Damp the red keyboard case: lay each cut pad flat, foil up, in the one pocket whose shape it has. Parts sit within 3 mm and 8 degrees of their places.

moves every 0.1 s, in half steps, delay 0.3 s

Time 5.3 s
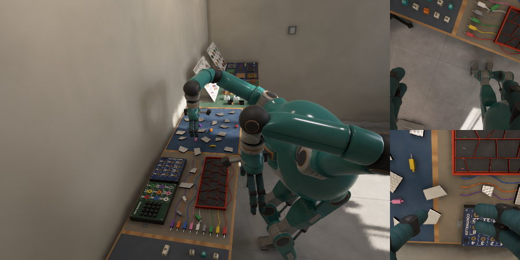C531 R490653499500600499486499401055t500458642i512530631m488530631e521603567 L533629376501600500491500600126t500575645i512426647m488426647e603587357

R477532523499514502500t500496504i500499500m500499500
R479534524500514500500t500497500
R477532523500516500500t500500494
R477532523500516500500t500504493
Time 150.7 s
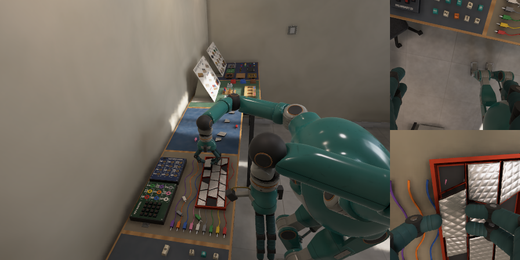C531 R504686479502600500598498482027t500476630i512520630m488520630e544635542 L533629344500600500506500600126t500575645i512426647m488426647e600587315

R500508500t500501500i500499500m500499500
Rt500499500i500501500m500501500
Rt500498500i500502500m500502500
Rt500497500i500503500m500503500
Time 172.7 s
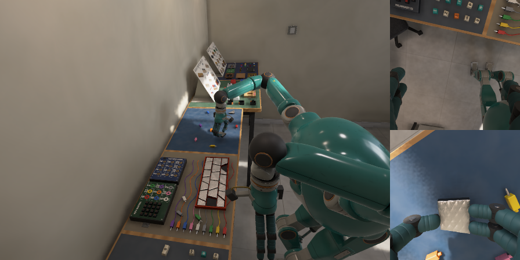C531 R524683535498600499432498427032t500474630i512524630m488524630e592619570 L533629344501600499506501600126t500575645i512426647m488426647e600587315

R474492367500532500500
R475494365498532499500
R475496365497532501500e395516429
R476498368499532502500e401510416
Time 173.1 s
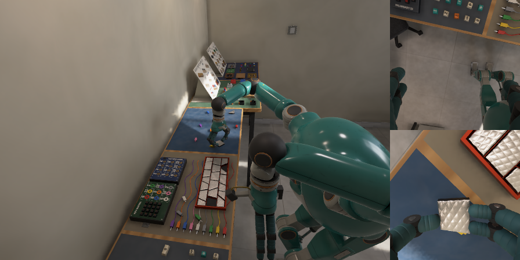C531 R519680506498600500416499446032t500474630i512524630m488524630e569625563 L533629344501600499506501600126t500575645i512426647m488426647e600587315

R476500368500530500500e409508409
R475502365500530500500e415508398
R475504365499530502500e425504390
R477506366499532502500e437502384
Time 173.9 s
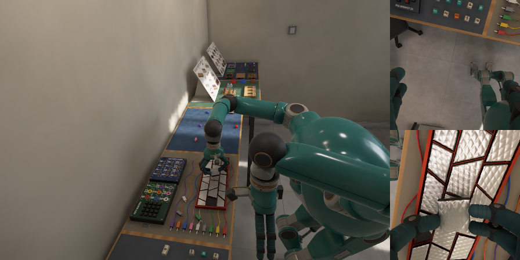C531 R509680448498600500401498489032t500474630i512524630m488524630e533628519 L533629344500600499506501600126t500575645i512426647m488426647e600586315

R485522409499528502500
R492522449499518502500
R494516482
hold
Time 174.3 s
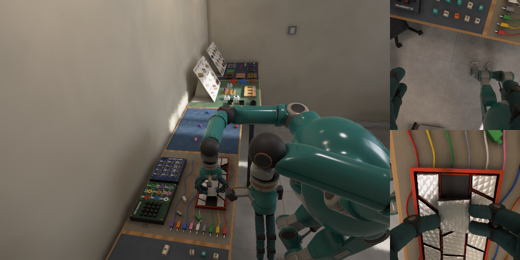C531 R505684423499600501401498513032t500474630i512524630m488524630e529631494 L533629344501600499506501600126t500575645i512426647m488426647e600586315

hold
R500500500
hold
R501506498
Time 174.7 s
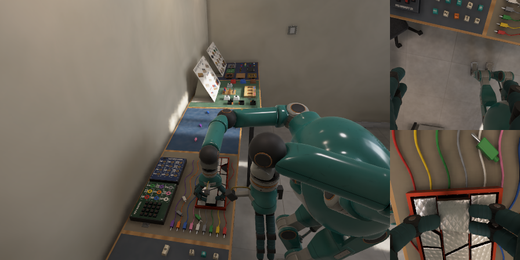C531 R504686421498600501401498516032t500474630i512524630m488524630e529632491 L533629344500600500506500600126t500575645i512426647m488426647e600586315

R503512499
R502514501e499500502
R500514500m500498499
Rt500501500i500499500m500499500
R500502500t500499500i500501500m500501500
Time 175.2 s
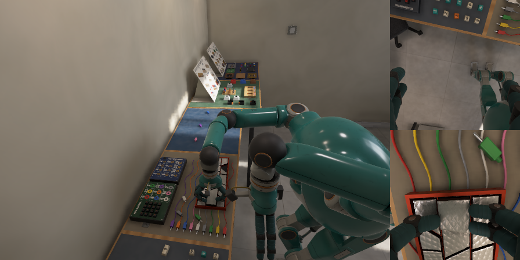C531 R504688421498600501401498516032t500474630i512524630m488524630e529633491 L533629344501600500506500600126t500575645i512426647m488426647e600586315

Rt500497500i500502500m500502500
Ri500503500m500503500
Ri500503500m500503500
hold
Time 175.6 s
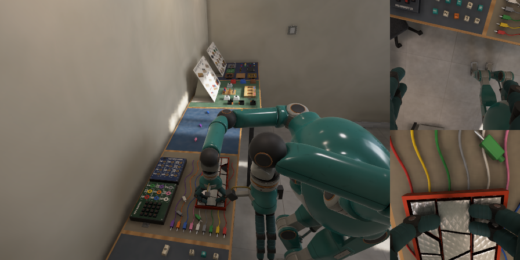C531 R504689421498600501401498516034t500473630i512524630m488524631e529633492 L533629344500600500506500600126t500575645i512426647m488426647e600587315

hold
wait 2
R501484507500502500500
R506468522500506500500
R514460563500512500500
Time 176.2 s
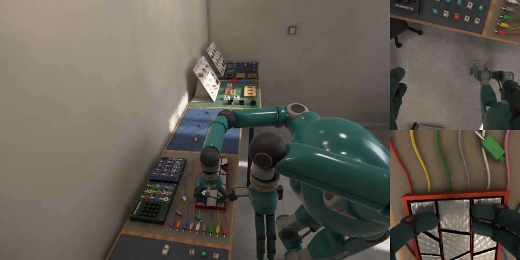C531 R504689421498600501401498516039t500471630i512527631m488527631e529633492 L533629344501600500506500600126t500575645i512426647m488426647e600587315

R525464604500516500500t500503500i500497500m500497500
R530474628500518500500t500504499i500498499m500498499e522482622
R533484632501516498500t500503500i500497500m500497500e534482628
R531488631501514498500t500502500i500499500m500499500
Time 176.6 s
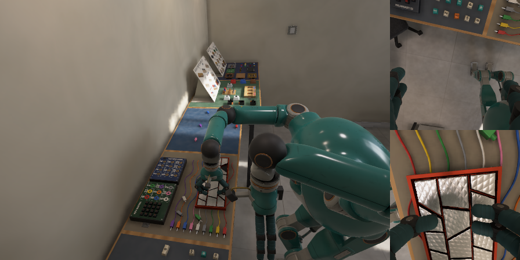C531 R507682433497600501403497524038t500472630i512527631m488527631e530629505 L533629344501600500506500600126t500575645i512426647m488426647e600587315

R533492632501514498500t500502499i500498499m500498499
R533492632500514500500t500500501i500499500m500499500
R533496632503512499500t500499500
R532496629503512499500i500500501m500500501
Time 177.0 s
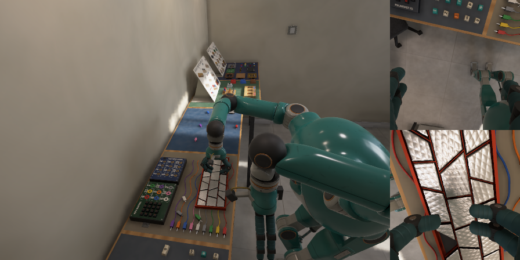C531 R514679461498600500406498535032t500475629i512524630m488524630e539627532 L533629344500600500506500600126t500575645i512426647m488426647e600587315

R532496629501512498500e600480593
R534498630501510498500
R533500632501510498500
R533500632501512498500
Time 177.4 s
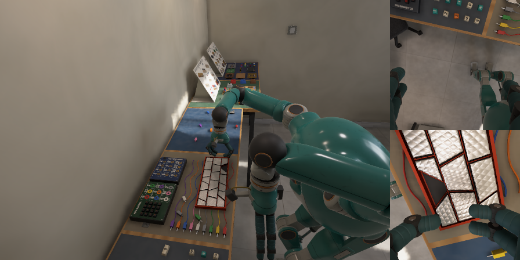C531 R521678490498600501410498543032t500474629i512524631m488524631e558624555 L533629344500600500506500600126t500575645i512426647m488426647e600587315

R531498631502512501500
R532500629502510501500
R534500630501510498500
R533502632501512498500
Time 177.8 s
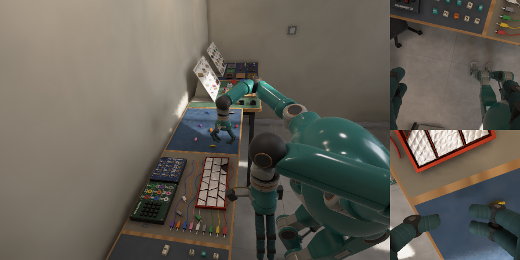C531 R528678518498600501414498551033t500474629i512524631m488524631e584620568 L533629344500600500506500600126t500575645i512426647m488426647e600587315

R531502631500512500500
R532502629500510500500e575482497
R534504630503510499500
R532504629502510501500
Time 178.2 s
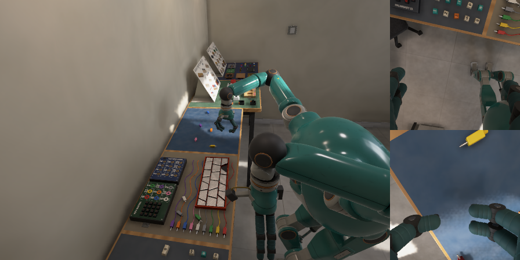C531 R535678546498600501418498558033t500474629i512524631m488524631e606613571 L533629344500600500506500600126t500575645i512426647m488426647e600587315

R531506631500512500500
R531506631500512500500
R532508629503512499500
R532510629503512499500
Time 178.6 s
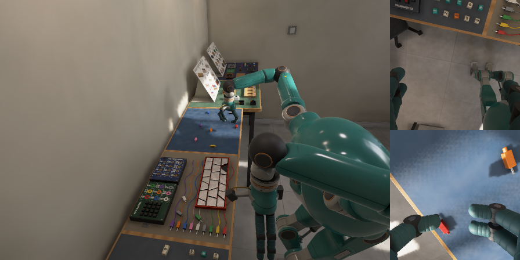C531 R541679574498600501423498564033t500474629i512524631m488524631e616610569 L533629344500600500506500600126t500575645i512426647m488426647e600587315

R532512629500512500500
R532516629500512500500
R530520622502514501500
R521522587502512501500
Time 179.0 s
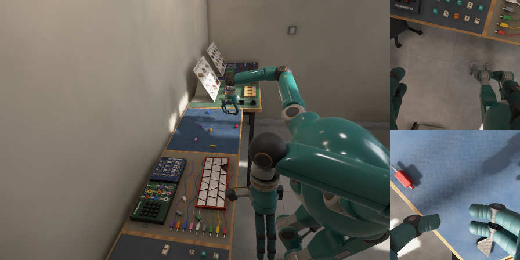C531 R548681602499600500429499571033t500474629i512524631m488524631e615611570 L533629344500600500506500600126t500575645i512426647m488426647e600587315

R511522550
R504514521503502499500
R502504505
hold
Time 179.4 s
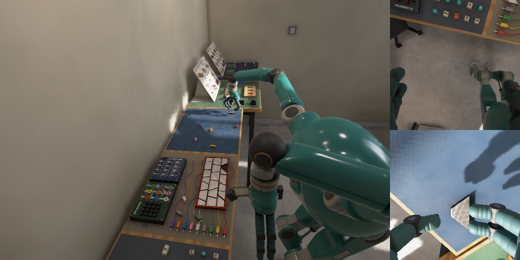C531 R553686622498600501435498576033t500474629i512524631m488524631e608615571 L533629344500600500506500600126t500575645i512426647m488426647e600587315

R500500500
R500502500
R499514502
R500524504
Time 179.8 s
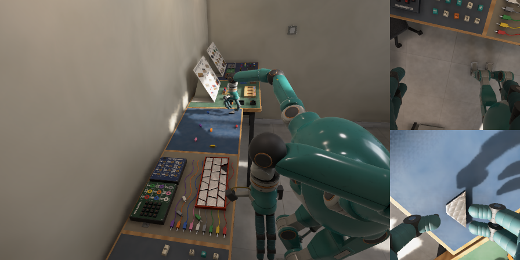C531 R553687623499600502435498576033t500474629i512524631m488524631e608615571 L533629344500600500506500600126t500575645i512426647m488426647e600587315

R500528504
R501524503
hold
R500504500
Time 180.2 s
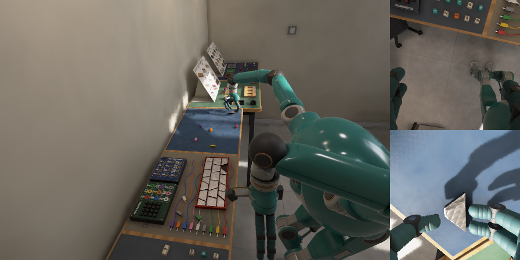C531 R553691623499600502435498576033t500474629i512524631m488524631e607616571 L533629344501600500506500600126t500575645i512426647m488426647e600587315

hold
Rt500509500i500495500m500495500
Rt500511500
Rt500504500i500495500m500495500
Rt500497500i500499500m500499500
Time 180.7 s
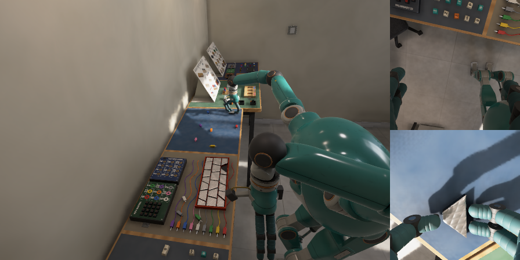C531 R554692623499600502435498576030t500476629i512523631m488523631e606616572 L533629344500600500506500600126t500575645i512426647m488426647e600587315

Rt500499499i500498499m500498499
Rt500501498
Ri500498499m500498499
Rt500503499i500497499m500497499
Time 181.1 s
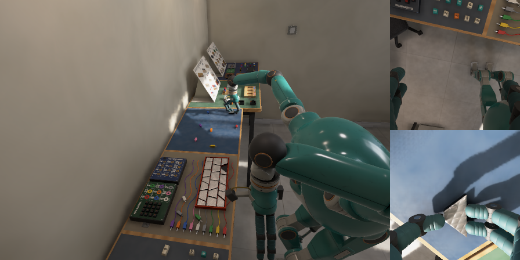C531 R553692624499600502435498576024t500478630i512520631m488520631e606616572 L533629344501600500506500600126t500575645i512426647m488426647e600587315

hold
hold
R500486496500490500500
R497472488500474500500
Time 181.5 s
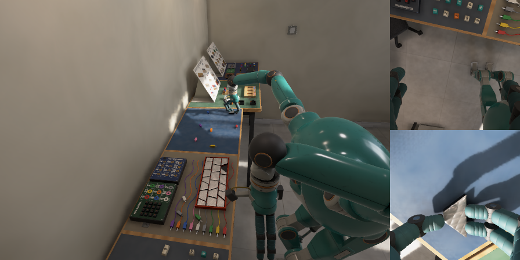C531 R553692623499600502435498576023t500479629i512519630m488519630e606616572 L533629344501600500506500600126t500575645i512426647m488426647e600587315

R492464464500444500500
R486464435498420499500e539486495
R482470414498410499500
R479476402497410501500
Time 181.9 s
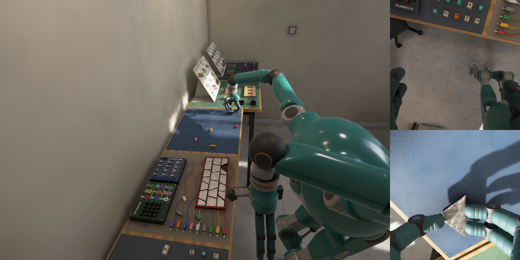C531 R553688620498600502420498561023t500479629i512519630m488519630e609614571 L533629344501600499506500600126t500575645i512426647m488426647e600587315

R478484393498412499500
R476488388498416499500
R475490385498418499500
R475492385498420499500
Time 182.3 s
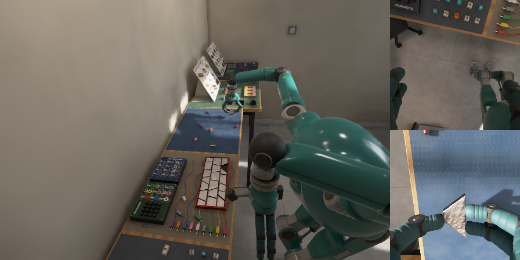C531 R549682599498600500400498498023t500479629i512519630m488519630e617611570 L533629344501600499506501600126t500575645i512426647m488426647e600587315

R476494383498422499500
R475496381498424499500e484512506
R473496380498426499500
R473498380498426499500
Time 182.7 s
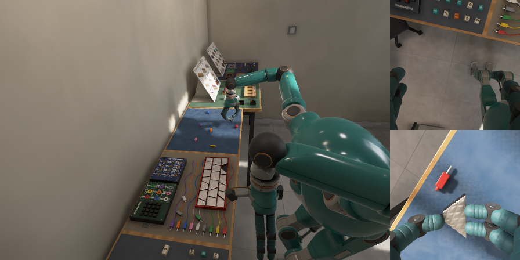C531 R543680574498600500419498442023t500479629i512519630m488519630e618611569 L533629344501600499506501600126t500575645i512426647m488426647e600587315

R475500381496426498500
R473500380496426498500
R473500380498426499500
R474500378498426499500
